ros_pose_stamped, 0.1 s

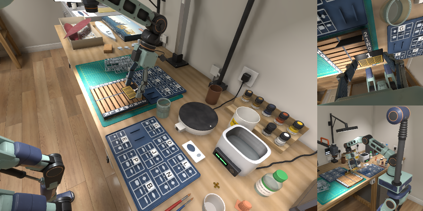R 584 24 906, -37 -1 -93, 2 -100 0, 93. Base. Camera 358 -509 1338, 42 60 -68, 85 -52 6
pose: {position: {x: 0.5838, y: 0.0244, z: 0.9061}, orientation: {x: 0.982, y: 0.012, z: -0.190, w: 0.003}}
gripper: {position: 0.0926}
base: {forward: 0.0000, left: 0.0000, turn_left: 0.000}

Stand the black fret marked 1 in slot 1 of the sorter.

pose: {position: {x: 0.5838, y: 0.0304, z: 0.9061}, orientation: {x: 0.994, y: 0.007, z: -0.111, w: 0.004}}
gripper: {position: 0.0830}
base: {forward: 0.0001, left: 0.0000, turn_left: 0.000}
